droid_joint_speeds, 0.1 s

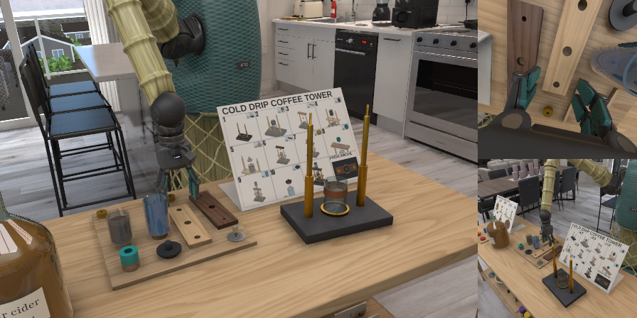R joints 142 36 -10 114 132 27 22, 601 -500 76, 1 1 -100, -17 -99 -1, 68. Torso joints 590. Camera 1494 -894 571, -77 51 -38, 57 82 -5

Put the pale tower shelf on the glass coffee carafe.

[-0.23, 0.01, 0.03, -0.05, -0.08, -0.17, 0.07, 0.39, 0.000]
